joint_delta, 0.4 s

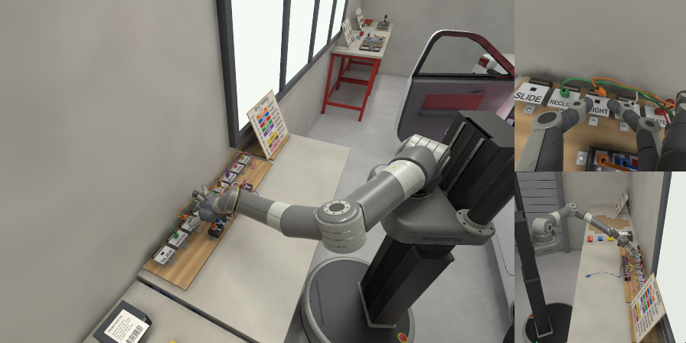R joints -47 89 -65 92 131 28 14, 830 -48 121, 72 -29 -63, -29 -95 10, 23, tips 0 -24 176, 30 124 157, 0 22 178, -30 124 157. Torso joints 906. Base. Camera 528 639 951, 4 -76 -65, -100 -4 -1

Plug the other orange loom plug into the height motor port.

R498479500510480498502501t500500500i500500500m500500500r500501499 B500500500
